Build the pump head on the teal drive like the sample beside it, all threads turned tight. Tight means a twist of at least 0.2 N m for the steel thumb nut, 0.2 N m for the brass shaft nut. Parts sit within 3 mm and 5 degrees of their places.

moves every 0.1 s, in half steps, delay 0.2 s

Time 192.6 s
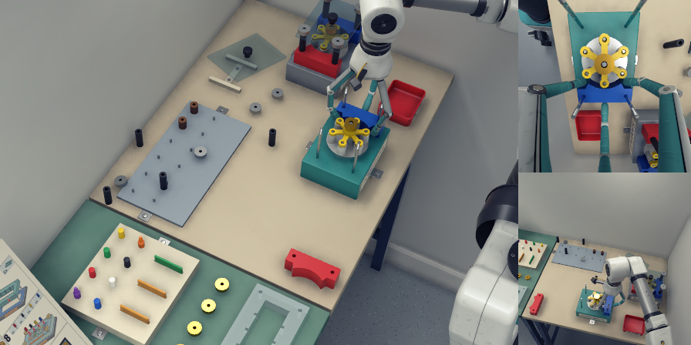C552 R566839546499600499447501585074t500450699i543525699m474516698e654778554

Rt500503500i498499500
hold
Rt500501500
R501494497
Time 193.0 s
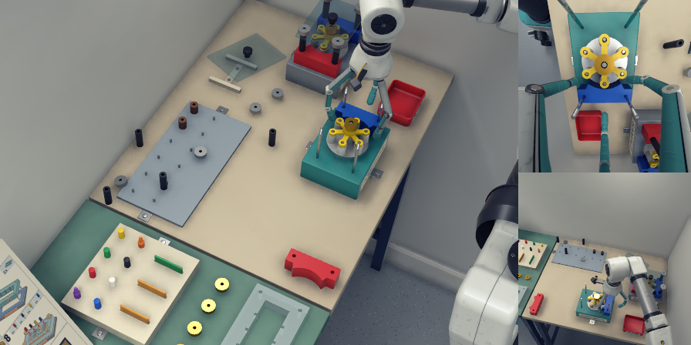C552 R566839546499600499447501585095t500446699i547527699m454527699e654778554

R501478497
R500456496
R497424486
R492400468
R479396432e453468509
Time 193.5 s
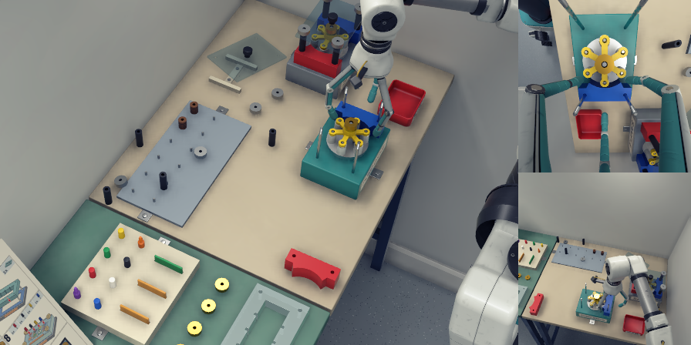C552 R566837546499600498447501585094t500446700i547527699m454527699e654778554

R467406395502498499500
R458430366
R453454348
R453470339500498500500e389470505
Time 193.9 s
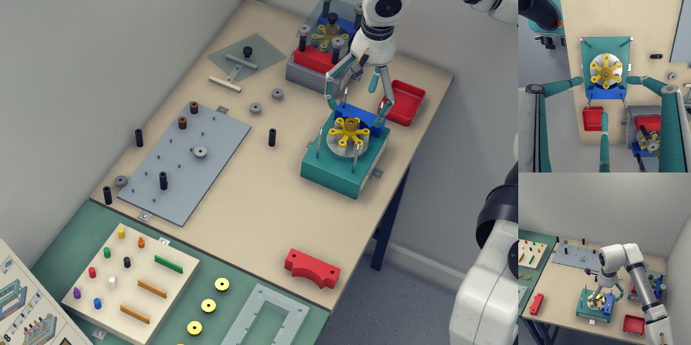C552 R564823540499600499447501585094t500446700i547527699m454527699e647773556

R452476338500498500500e381464498
R452478338e372460489
R452478338499498498500e362458479
R452480338e356458468
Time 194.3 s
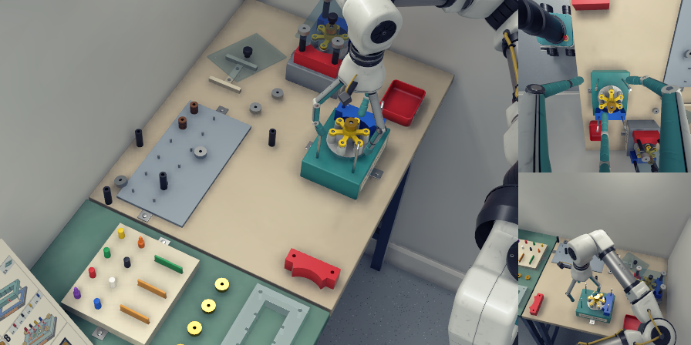C552 R556816517499600500446500584094t500446700i547527699m454527699e628768557

R450484338e354460456
R451502340498498501500e354470447
R453526348e364482441
R464570374498498501500
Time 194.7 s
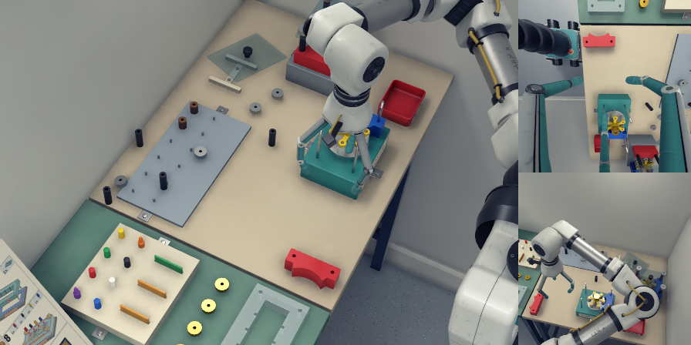C552 R548812491500600500446500584094t500446700i547527699m454527699e603760552

R474608409
R487628450500498500500
R497628477
R502606490e496554509
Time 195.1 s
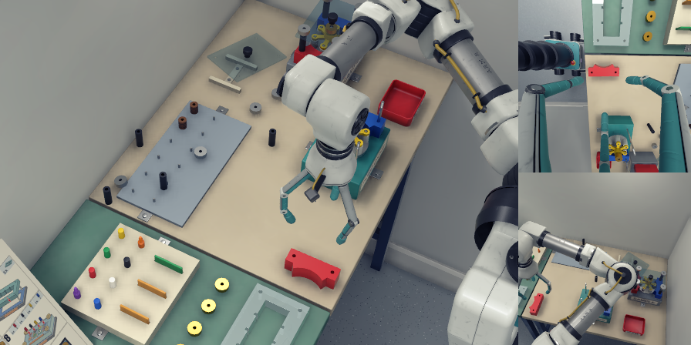C552 R539821466500600500445500583094t500446700i547527699m454527699e582759543

R503578496
R501546497
hold
hold
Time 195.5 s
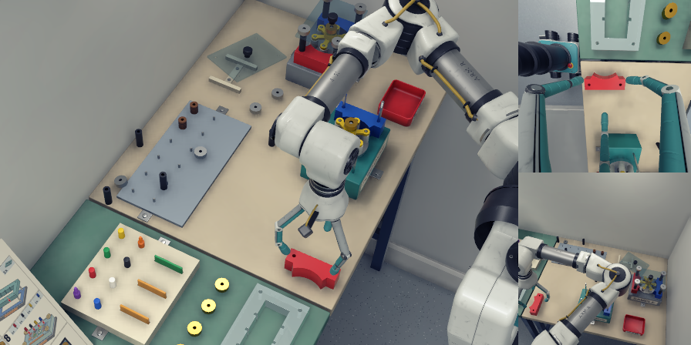C552 R539839464500600500444500583094t500446700i547527699m454527699e578768542

R501500497
hold
hold
R501518497
R501538497
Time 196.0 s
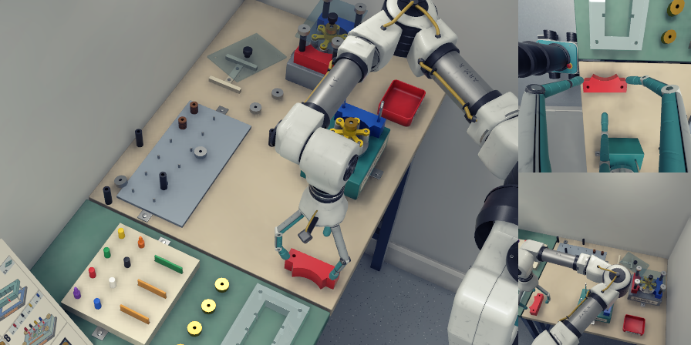C552 R539842464500600500444500583094t500446700i547527699m454527699e578770543

R501554497
R501554497
R501538497
hold
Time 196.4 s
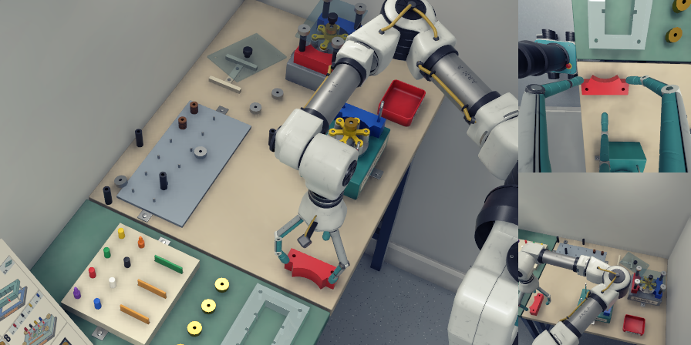C552 R539847464500600500444500583094t500446700i547527699m454527699e577773543

hold
hold
hold
Rt500505500i495497500m505497500
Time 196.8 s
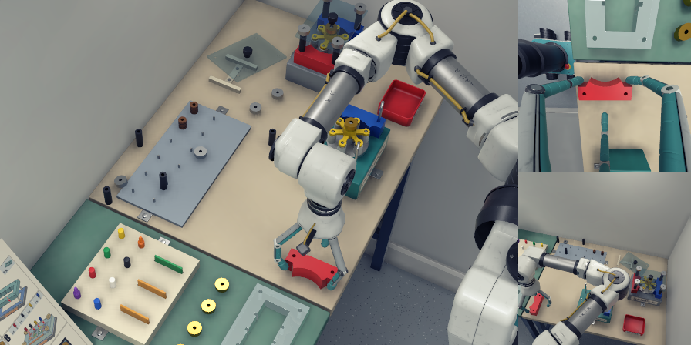C552 R539852464500600500444500583094t500446700i547527699m454527699e577775543

Rt500511500i490494500m510494500
Rt500512500i489494500m511494500
Rt500512500i490494500m510494500
Rt500500499i501500500m510494500
Rt500498500i502500500m510494501
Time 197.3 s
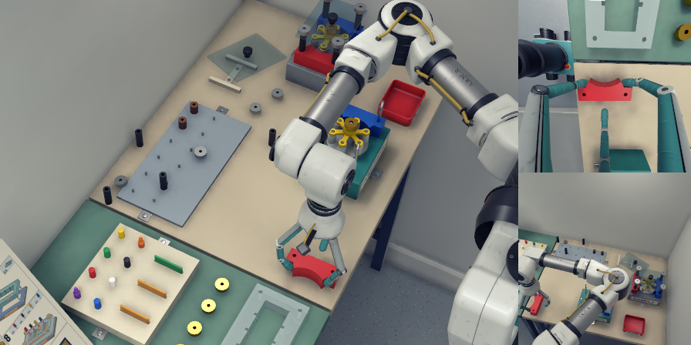C552 R539852464500600500444500583073t500457700i538522700m464521699e577776543

Rm510494500
Rm510494500
Rt500505499i495497499m503498498
Rt500512498i486492498m508495497
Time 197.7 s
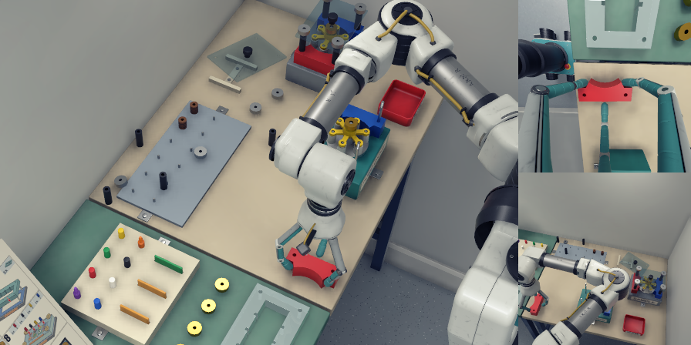C552 R539852464500600500444500583065t500456700i539523700m477513700e577776543

Rt500501500i500499500m503498500
Rt500504500i495495500m505497500
Rt500510499i488490498m511494498
Rt500516497i480486496m516491494
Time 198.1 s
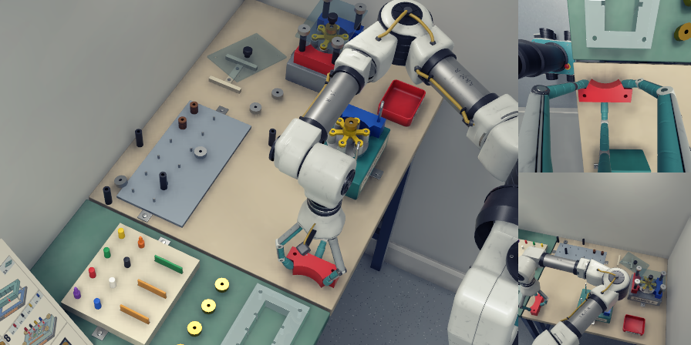C552 R539852464500600500444500583058t500458699i537523699m482510699e577776543

R501488497500502500500t500516497
R501468497500506500500
R501438497500524500500
R501408497500550500500
R499388498500578500500e513434500
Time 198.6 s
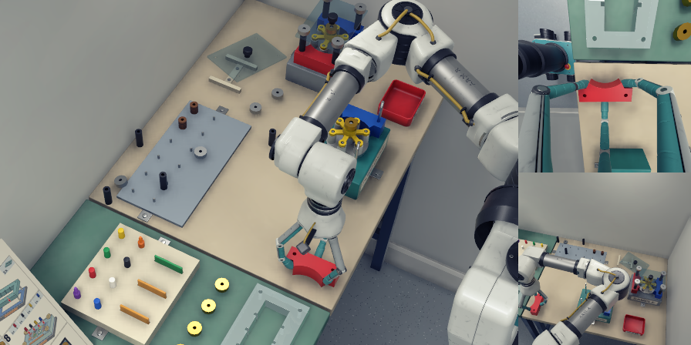C552 R539851464500600500445500584055t500460699i537522700m484510698e577775543

R499380498500596500500e518424500
R501382502500604500500e522426499
R504390507500608500500e530428502
R507402521500610500500i481485495
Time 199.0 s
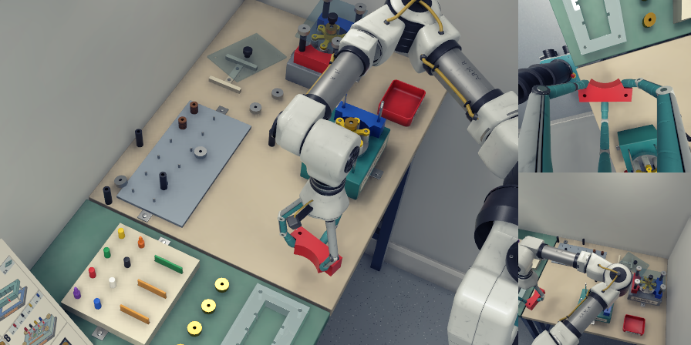C552 R539835464500600500478500598055t500460699i537522700m484510698e579765542

R510414536500610500500
R513430550500610500500
R517444561500610500500e578470527
R517458570500610500500e586476529
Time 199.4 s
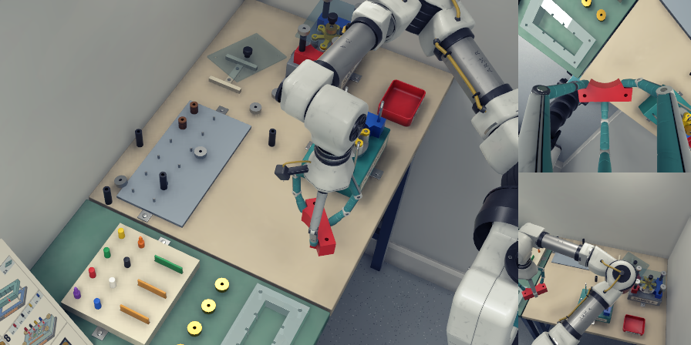C552 R539819467500600500538500593055t500460699i537521699m484510698e584754543

R518468576500610500500
R520478580501610497500
R519484583502610499500
R520488584502610499500t500514498i482485496
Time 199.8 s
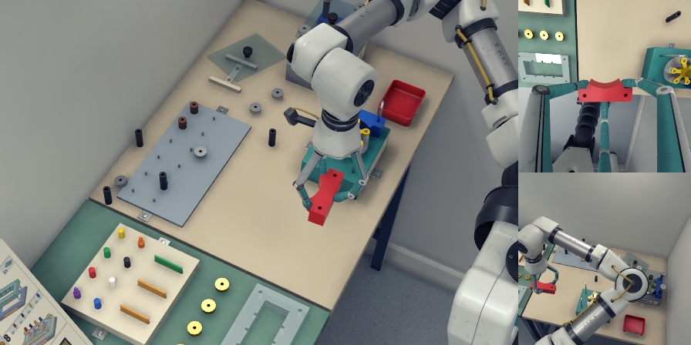C552 R542811478500600499585501553055t500460699i537521699m484510698e597750547

R521490586502610499500e589506523
R523490590500610500500e592508519
R524490596500610500500e591514517
R525490602500608500500e587520515
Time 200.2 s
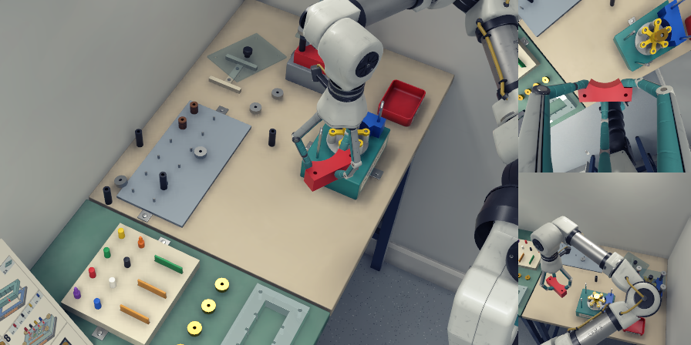C552 R545809492500600500600500494055t500459699i537521699m484510698e610750551

R526492608502604499500e584522512
R522500597502590499500e571524510
R518514572502568499500e554524508
R510520544502544499500e537518505
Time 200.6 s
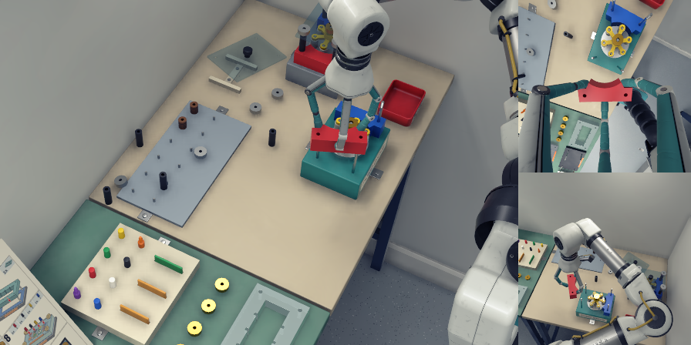C552 R549808509500600499578500437055t500459699i537521699m484509698e625752553

hold
hold
hold
hold
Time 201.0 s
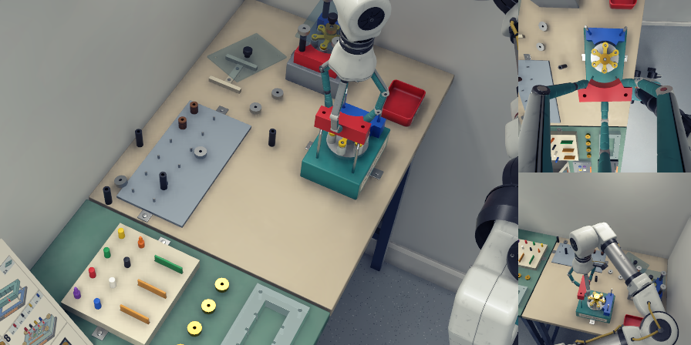C552 R552811519500600499555499416055t500459699i537521699m484509698e631755554

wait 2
R501504497500502500500
R501510497500504500500
R501516497
R501516497
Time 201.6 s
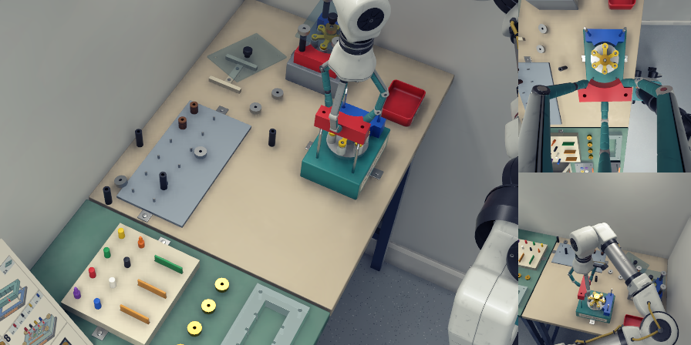C552 R551812520500600500554500416055t500459699i537521699m484509698e631755554

R500516496500502500500
R500514496t501514498i481486496m513491495
hold
R501504497
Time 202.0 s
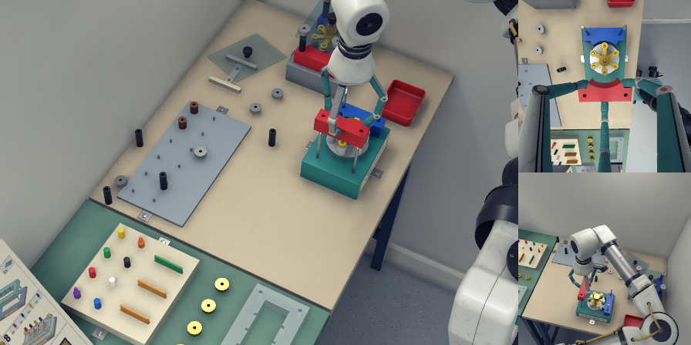C552 R551815520500600500553500415055t500459699i537521699m484509698e631756554

hold
hold
hold
R501516497
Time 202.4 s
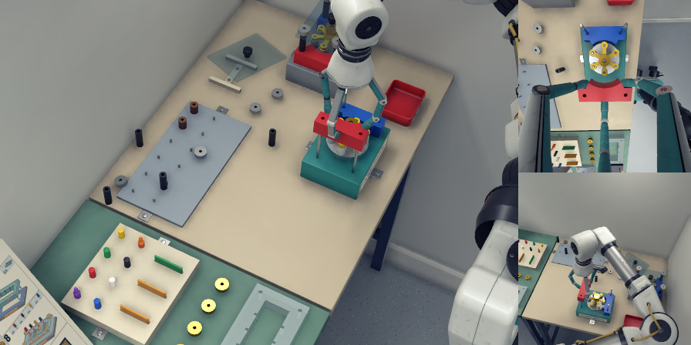C552 R551816520500600499552499415055t500459699i537521699m484509698e631757555

R501538497
R501562497
R501574497
R500582496
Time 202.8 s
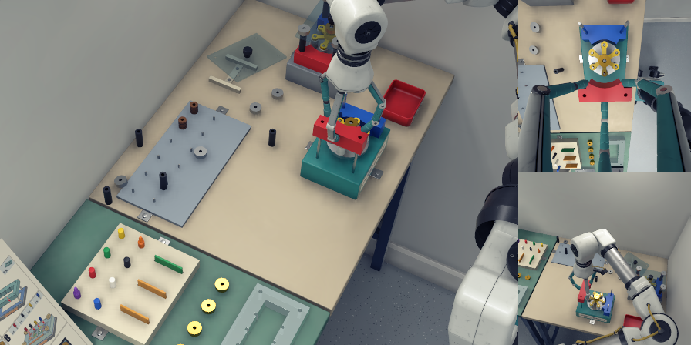C552 R551819520500600499552499415055t500459699i537521699m484509698e632758555

R500580496t501514498i480485496m513492495
R501568497
R501550497e504512500
R501530497t501515498i481485496e507506501
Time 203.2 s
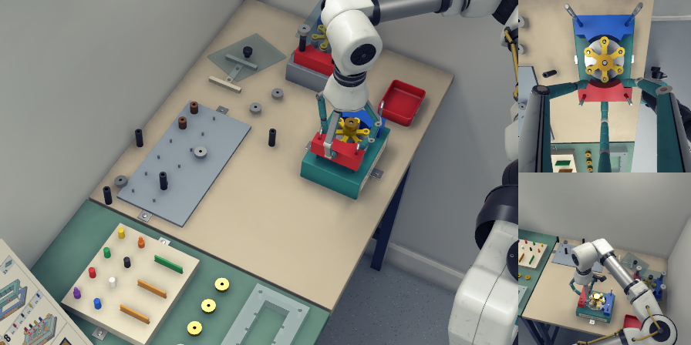C552 R551833520500600499552499415055t500459699i537521699m484509698e632763556

Re504504500
hold
hold
hold
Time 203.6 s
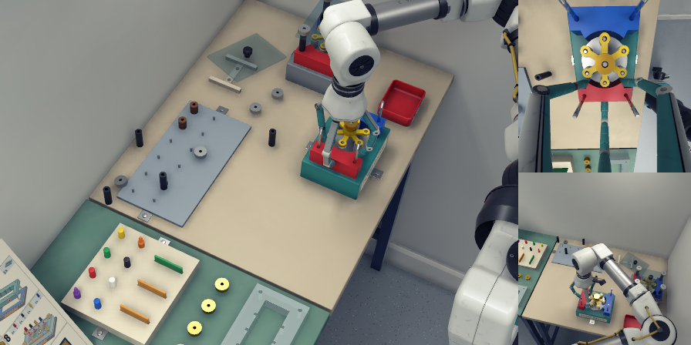C552 R551839520500600500552500415055t500459699i537521700m484509698e632764556

hold
R501500497t500507499i491492499m506496498
Rt500499500i500500501m500500501
Ri501500500m499500500
Rt500499500i501501500m499501500
Rt500498500i501501499m498501499
Rt500497500i502501500m498501500
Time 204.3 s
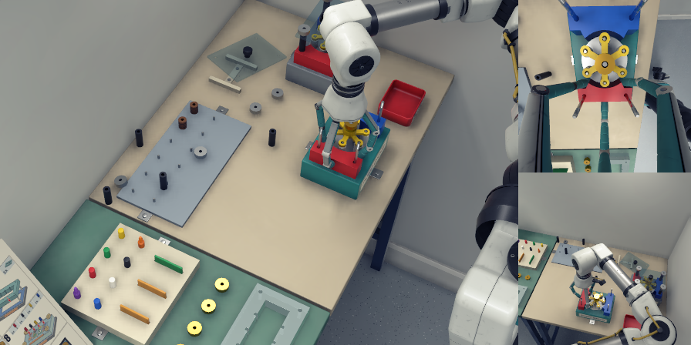C552 R551839520500600500552500415059t500457699i539522700m482510699e632765556

Rt500492500i507504500m488507501
Rt500491500i508505500m481511501
Rt500495500i504503500m479512501
Rt500501500i499500500
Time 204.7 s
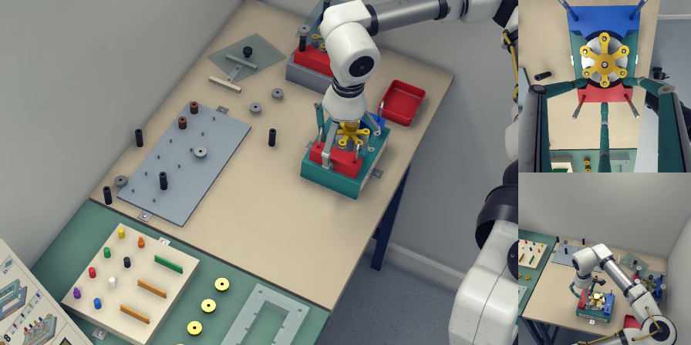C552 R551839520500600499552499415072t500451699i543525700m475515699e632765556

Rt500503500
Ri497498500
hold
hold
R501488497
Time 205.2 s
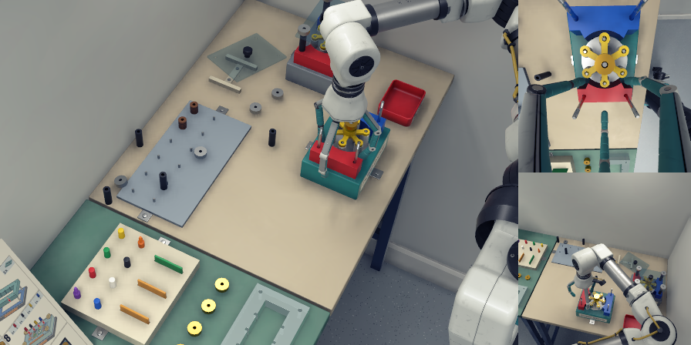C552 R551839520500600499552499415087t500450699i544525700m458524700e632765556

R501472497
R501460497
R501452497
R501460497
R500474496
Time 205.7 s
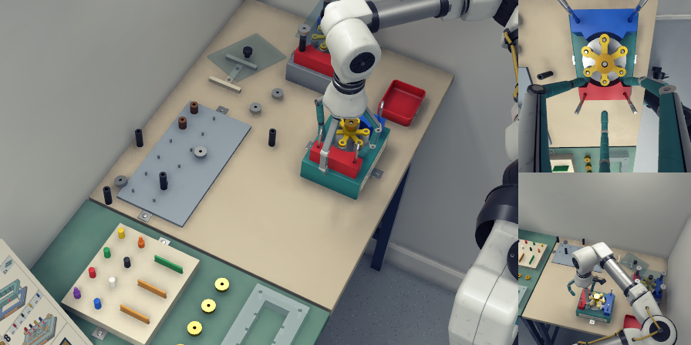C552 R551836520500600499552500415086t500450699i543525700m458524700e632764556

hold
hold
R501496497
hold
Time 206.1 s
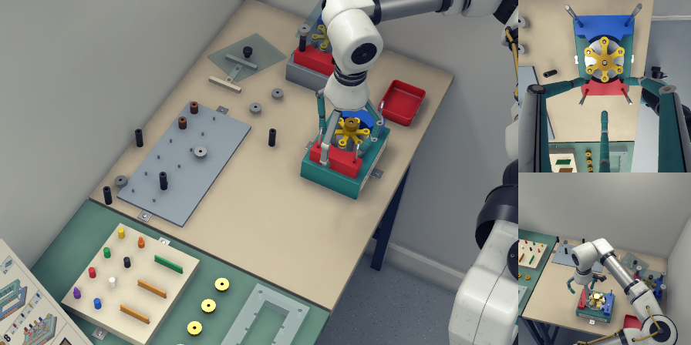C552 R551831520500600499552499415086t500450699i543525700m458524700e632762556

R501494497t500503500i498499500m502499500
R501478497t500508500i493496500m507496500
R501456497t500512500i490494500m510494500
R500422496t500512500i490494500m511494500
R500392496501502502500t500512500i489494500m511494500e504462491
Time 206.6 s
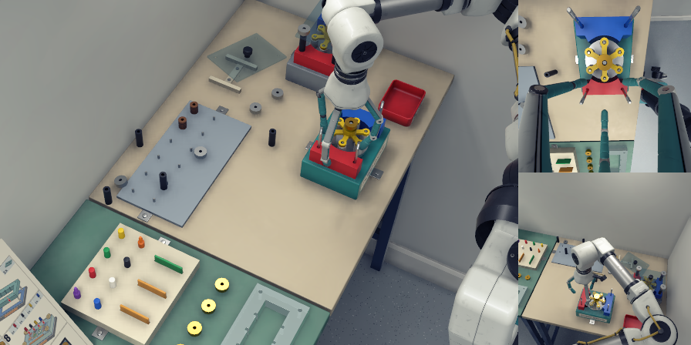C552 R551830520500600499552499415075t500456699i539522700m462522700e632762556

R495364496502504504500t500512500i489494500m511494500
R486352494503506505500t500512500i489494500m511494500
R450372488503506505500t500502500i498499499m502499499
R408410481503506505500t500505499i493496498m507496498
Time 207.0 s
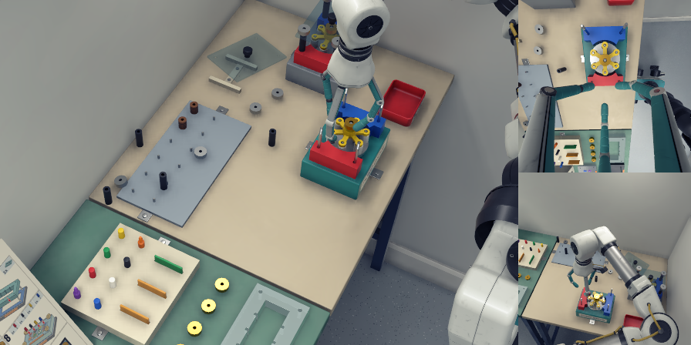C552 R551812520499600500551501414043t500473699i525514700m476514700e632757555

R373466475503508505500t500502500i498498500m502498500
R353512472503508505500t500504501i497498501m503498501e384476478
R349542472502508508500t500499501i500500501m500500501e385488475
R349556472503508510500t500507498i491495497m509495497
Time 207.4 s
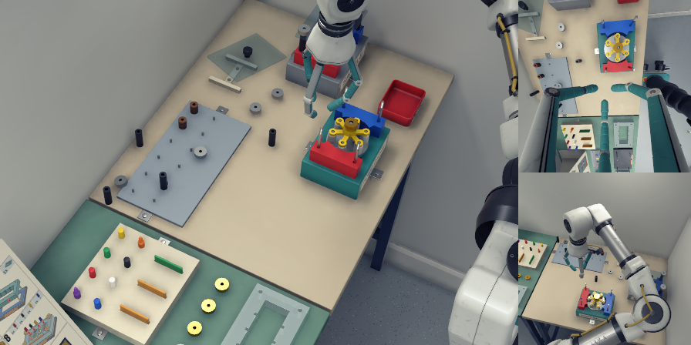C552 R536799517496600501548503412030t500478699i519511699m482510699e620748552

R350562474503510510500t500502500i498499500m501499500
R350564474503510510500t500505499i495497499m505497499
R350566474503510510500t500498501i503502502m496502502
R352566473504508512500
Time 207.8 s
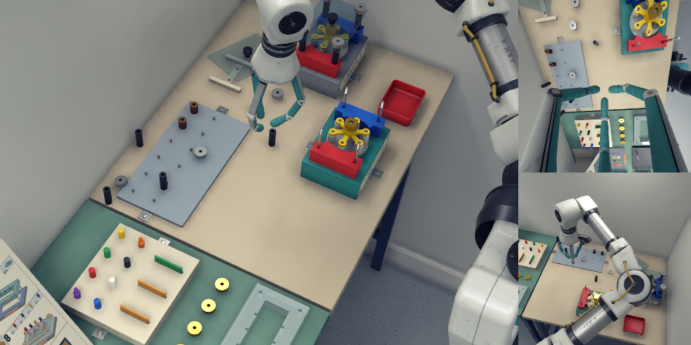C552 R514807514493600503544505410019t500483699i514508698m487507698e600746547

R352566473504508512500i503502501m497502501
R352564473502508512500
R350564474501508511500
R350564474501508511500
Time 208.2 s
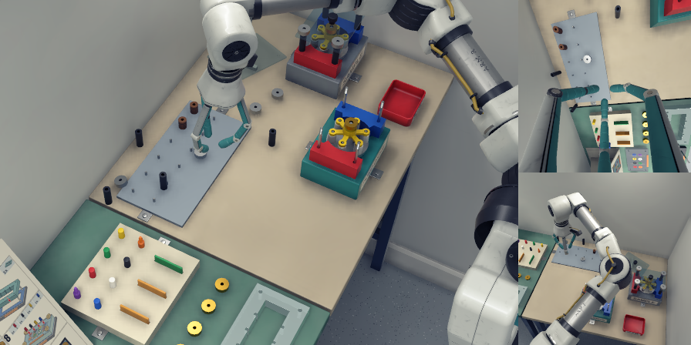C552 R486819510488599505538509408025t500481700i517510700m483509700e580750539

R350564474503508510500
R352564473503508510500
R362560476
R377554477502504508500
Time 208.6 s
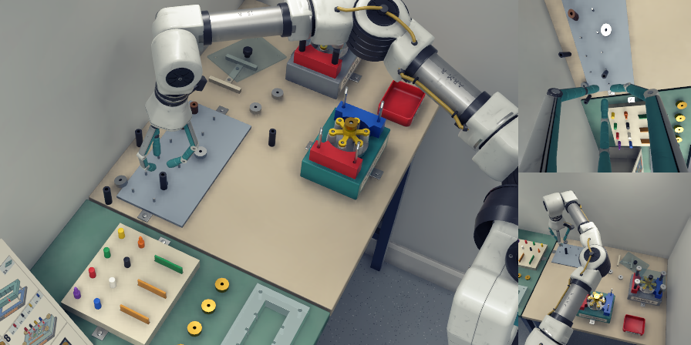C552 R464828506485599505534510407026t500481700i517510700m483509700e561757527

R402542482
R429530486
R460516492502502504500
R482506496
